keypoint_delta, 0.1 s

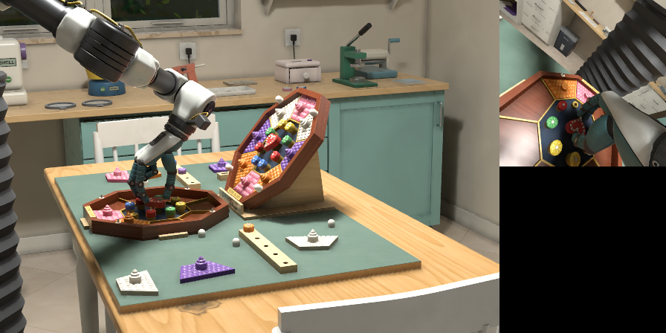R -215 484 1753, 0 100 0, -93 0 -36, 33, tips 15 23 124, 23 70 126, 6 72 125, -10 43 56, -22 42 51. Base. Camera 1331, 0 24 97, 100 2 0

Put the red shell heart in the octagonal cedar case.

R493475516512499502488500497t500494500i500507500m500505500r500498506l500498505 B500500500
